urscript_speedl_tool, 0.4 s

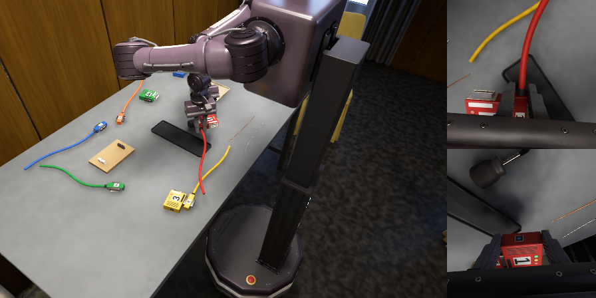R -22 830 998, 14 89 -43, 95 0 31, 59. L -42 821 907, 4 99 -13, -96 0 -30, 18. Base. Camera 930, 4 71 70, 100 -6 0

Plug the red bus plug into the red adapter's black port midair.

speedl(in_tool([0.000, 0.000, 0.000, 0.00, 0.00, 0.00]), a=5) # right
rq_move(140) # right
speedl(in_tool([0.002, 0.000, 0.001, 0.01, 0.00, 0.00]), a=5) # left
rq_move(178) # left
set_base([0.000, 0.000, 0.000])
